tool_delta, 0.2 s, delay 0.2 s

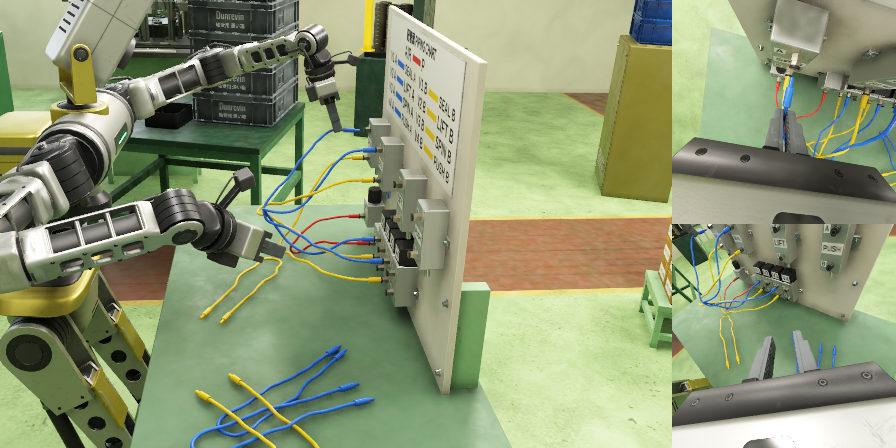R -90 477 1009, 53 51 68, 79 0 -61, 26. L 17 444 1623, 31 95 4, 11 1 -99, 5. Base. Camera 758, 1 39 92, 100 -3 0

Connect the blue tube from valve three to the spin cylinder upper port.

R500500500 L519500505500502501495 B500500500
